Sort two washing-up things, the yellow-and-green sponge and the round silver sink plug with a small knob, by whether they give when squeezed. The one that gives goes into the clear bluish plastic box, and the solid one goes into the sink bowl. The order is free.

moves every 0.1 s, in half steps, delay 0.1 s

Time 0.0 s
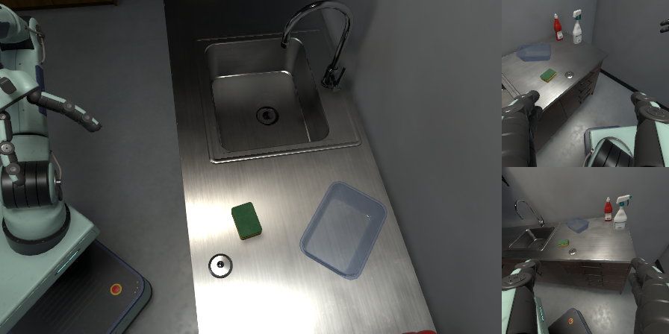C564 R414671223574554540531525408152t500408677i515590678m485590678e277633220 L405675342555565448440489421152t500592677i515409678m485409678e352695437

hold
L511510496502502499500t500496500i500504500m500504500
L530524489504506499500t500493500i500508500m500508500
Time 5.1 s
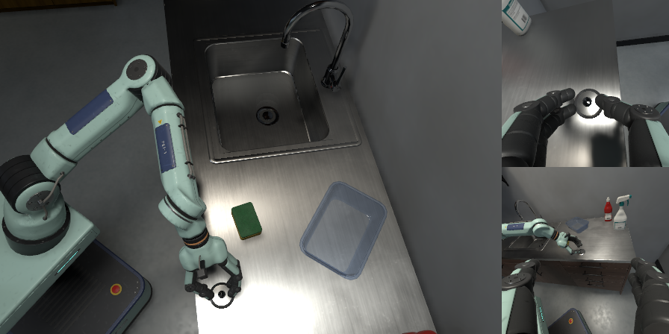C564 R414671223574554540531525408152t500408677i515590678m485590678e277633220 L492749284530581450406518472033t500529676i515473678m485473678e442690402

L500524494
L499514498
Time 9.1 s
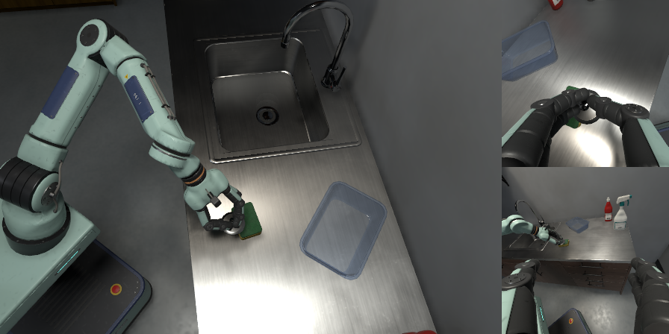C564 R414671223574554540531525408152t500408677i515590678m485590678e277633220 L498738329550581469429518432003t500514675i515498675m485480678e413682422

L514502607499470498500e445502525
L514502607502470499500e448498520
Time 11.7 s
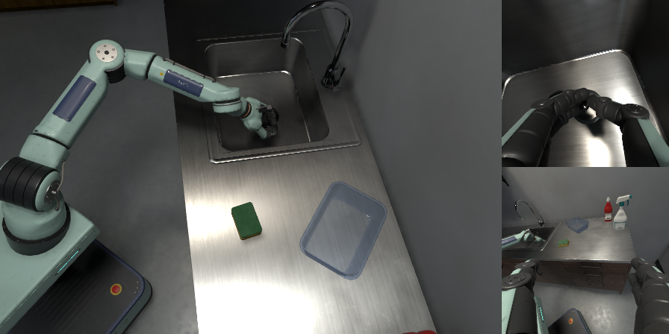C564 R414671223574554540531525408152t500408677i515590678m485590678e277633220 L531788435556580522511519402003t500514675i515498675m485480678e406713435

L509534501
L504518501
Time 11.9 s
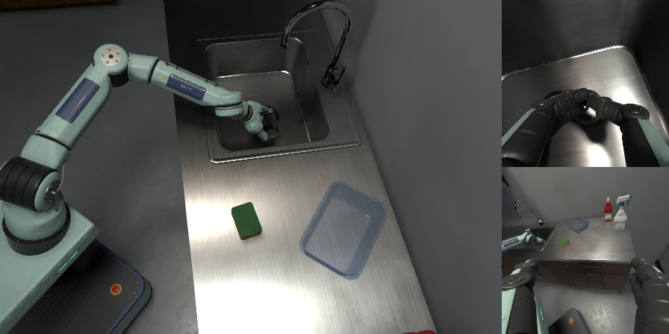C564 R414671223574554540531525408152t500408677i515590678m485590678e277633220 L532793435556580522511519402003t500514675i515498675m485480678e407717435

L501506498
hold
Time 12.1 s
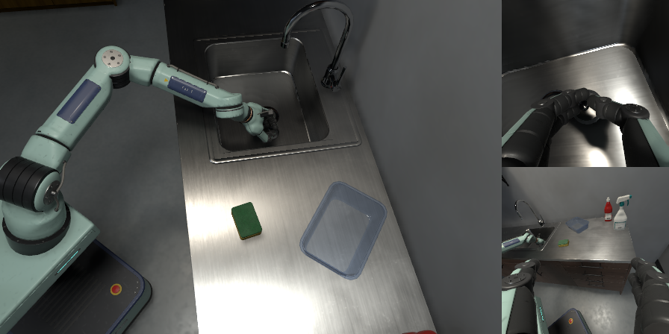C564 R414671223574554540531525408152t500408677i515590678m485590678e277633220 L532794435556580522511519402003t500514675i515498675m485480678e408719435

hold
L500500500m500512496
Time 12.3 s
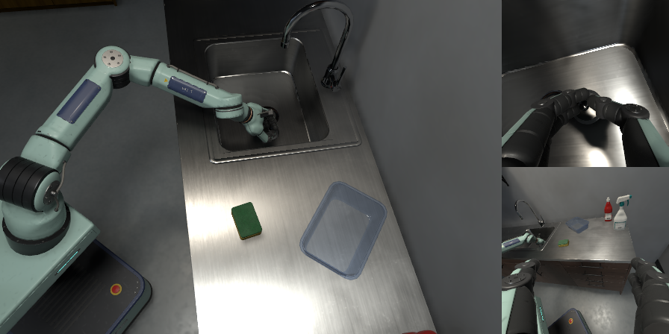C564 R414671223574554540531525408152t500408677i515590678m485590678e277633220 L532794435556580522511519402003t500514675i515498675m485480678e408719435

L500502500
L500506500
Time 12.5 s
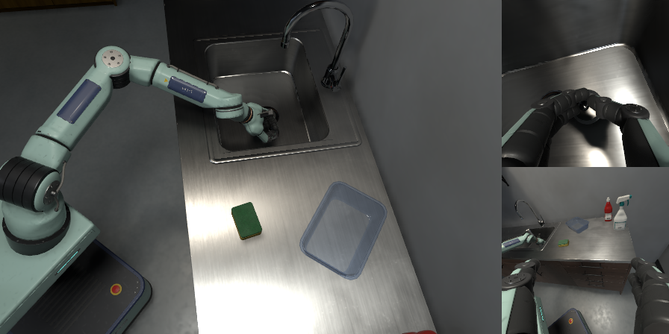C564 R414671223574554540531525408152t500408677i515590678m485590678e277633220 L532794435556580522511519402003t500514675i515498675m485480678e408719435

L500510500
L500512500
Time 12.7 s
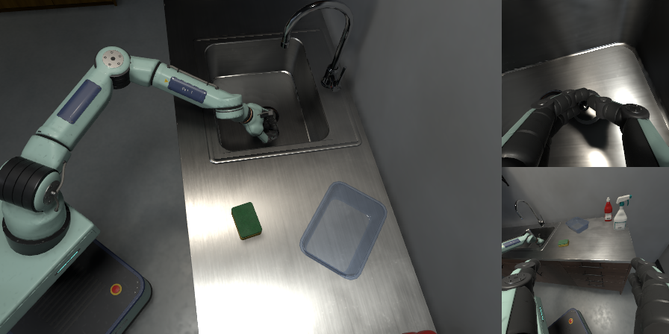C564 R414671223574554540531525408152t500408677i515590678m485590678e277633220 L532795435556580522511519402003t500514675i515498675m485480678e408719435

L500512500
L500510500
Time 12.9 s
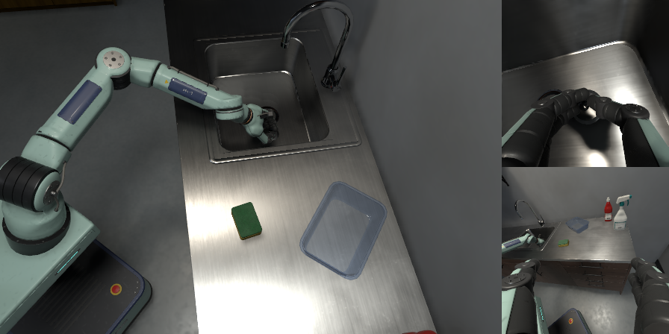C564 R414671223574554540531525408152t500408677i515590678m485590678e277633220 L532796435556580522511519402003t500514675i515498675m485480678e408720435

L498512501
L500500500
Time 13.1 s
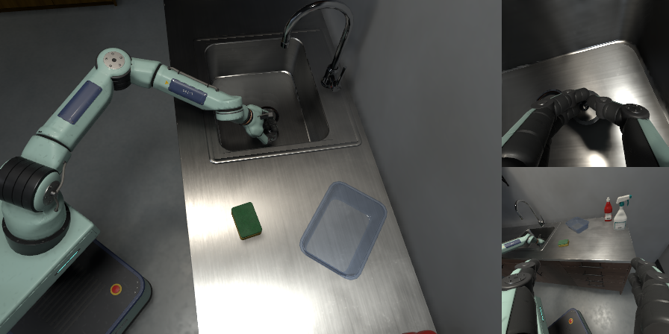C564 R414671223574554540531525408152t500408677i515590678m485590678e277633220 L533797435557579522511519403003t500515676i515498675m485480678e408721435

L498498501
hold
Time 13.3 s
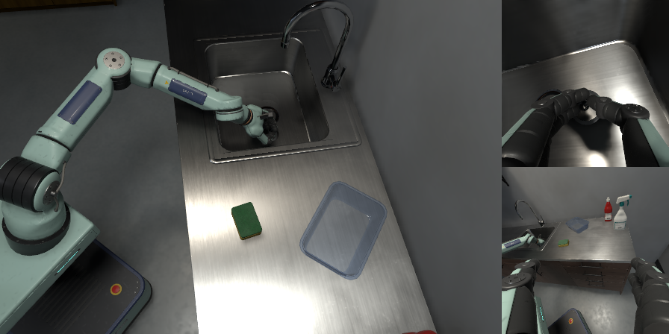C564 R414671223574554540531525408152t500408677i515590678m485590678e277633220 L533797435556579522511519403003t500515676i515498675m485480678e408721435

hold
hold
